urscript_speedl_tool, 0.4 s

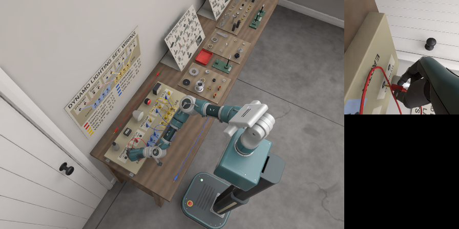R -230 1440 493, -55 57 62, -77 -5 -64, 0, tips 15 36 124, 16 59 126, 6 44 65, -10 42 57, -22 41 52. Base. Camera 1482, 2 89 46, 100 -2 0

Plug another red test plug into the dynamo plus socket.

speedl(in_tool([0.011, 0.000, 0.008, 0.00, 0.00, 0.00]), a=5)
rq_move(255)
set_thumb([0.000, 0.000, 0.000])
set_index([0.000, 0.000, 0.000])
set_middle([0.000, 0.000, 0.000])
set_ring([0.000, 0.000, 0.000])
set_little([0.000, 0.000, 0.000])
set_base([0.000, 0.000, 0.000])
